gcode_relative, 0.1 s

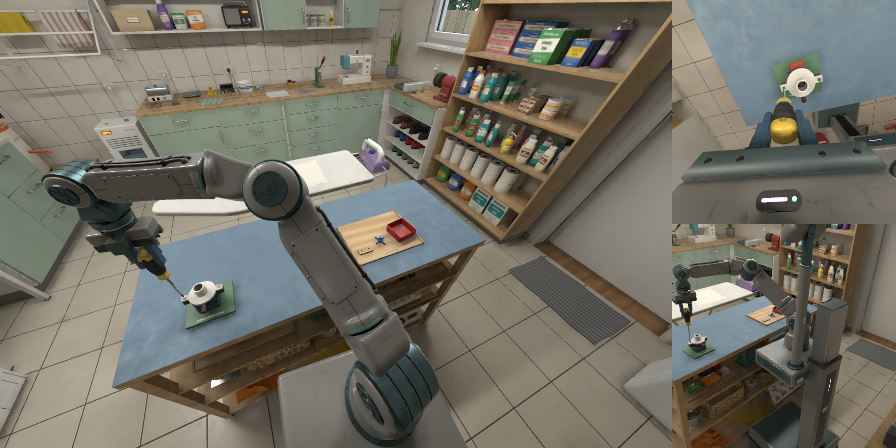R 455 457 257, -3 1 -100, -7 -100 -1, 31. Base. Head -18 44. Camera 3 126 707, 68 -22 -70, -30 -95 0

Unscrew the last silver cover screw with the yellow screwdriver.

G91 G1 X0.2 Y0.3 Z-0.1 A-0.1 B0.0 C-12.2 S21.4
